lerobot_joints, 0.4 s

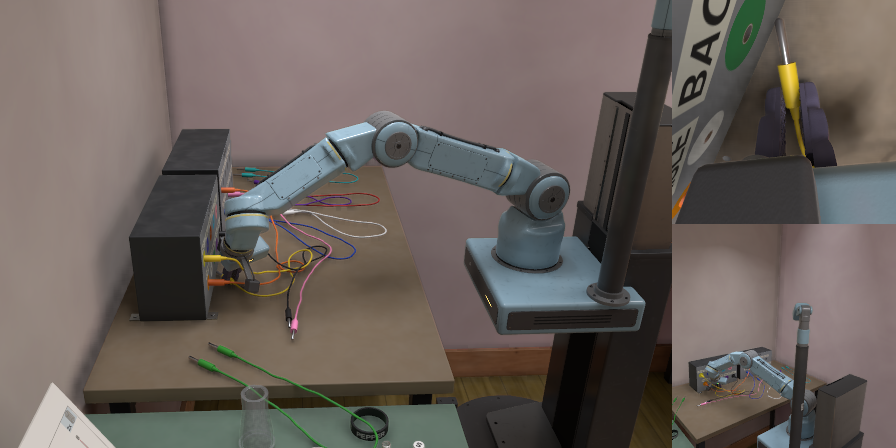R joints -15 62 2 58 -48 63 67, 762 118 16, 26 -33 -91, -78 -63 0, 12. Torso joints 512. Base. Camera 622 1401 748, -6 -90 -43, -100 7 1
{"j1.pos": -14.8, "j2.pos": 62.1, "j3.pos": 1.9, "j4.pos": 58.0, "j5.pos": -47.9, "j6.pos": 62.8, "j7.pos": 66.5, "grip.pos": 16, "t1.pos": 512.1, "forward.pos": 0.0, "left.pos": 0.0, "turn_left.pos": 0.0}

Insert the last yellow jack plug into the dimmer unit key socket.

{"j1.pos": -15.6, "j2.pos": 59.7, "j3.pos": 1.7, "j4.pos": 59.4, "j5.pos": -47.8, "j6.pos": 64.2, "j7.pos": 66.1, "grip.pos": 0, "t1.pos": 512.1, "forward.pos": 0.1, "left.pos": -0.1, "turn_left.pos": 0.0}
